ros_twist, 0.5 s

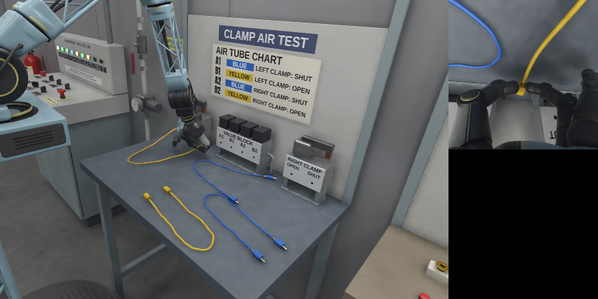R 703 -22 31, 39 10 -91, -15 99 4, 10, tips 0 -20 157, 30 115 165, 0 14 159, -30 103 173. Camera -47 -886 577, 66 62 -43, 70 -71 5

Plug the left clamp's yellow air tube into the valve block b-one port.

twist: {linear: {x: -0.037, y: -0.173, z: 0.072}, angular: {x: -0.05, y: 0.04, z: 0.00}}
gripper: {position: 0.000}
thumb: {thumb_x: 0.000, thumb_y: -0.004, thumb_z: 0.003}
index: {index_x: 0.000, index_y: -0.025, index_z: 0.015}
middle: {middle_x: 0.000, middle_y: 0.004, middle_z: 0.006}
ring: {ring_x: 0.000, ring_y: -0.008, ring_z: 0.002}
